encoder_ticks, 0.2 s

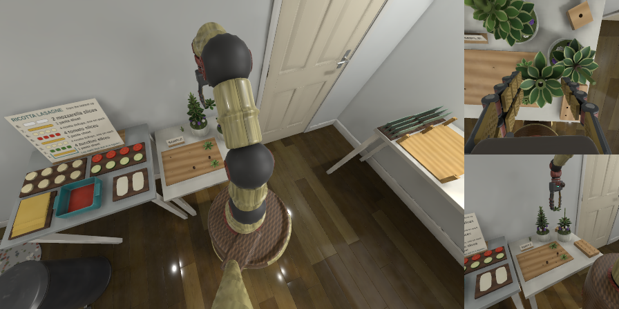R joints 41 11 31 72 1 65 -8, 506 -404 354, 1 1 -100, -54 -84 -1, 60. Torso joints 243. Base. Camera 13 130 959, 27 -43 -86, -84 -54 0
2511,2176,2406,2869,2056,2784,1952,60,243,0,0,2048

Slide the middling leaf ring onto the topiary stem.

2533,2185,2393,2853,2051,2804,1939,59,243,0,0,2048
